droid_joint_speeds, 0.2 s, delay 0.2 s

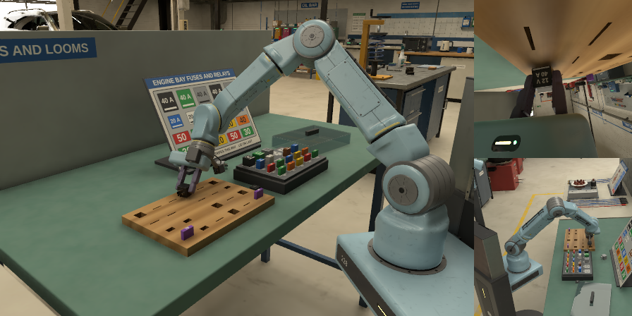R joints 63 43 39 102 5 50 -115, 539 -215 44, 35 50 -79, -83 56 0, 27. Torso joints 480. Base. Camera 576 676 429, -16 -93 -33, -99 17 0

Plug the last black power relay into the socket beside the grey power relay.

[-0.24, -0.61, -0.55, 0.19, -0.20, -0.02, 0.85, 0.75, -0.001, 0.000, 0.000, 0.00]
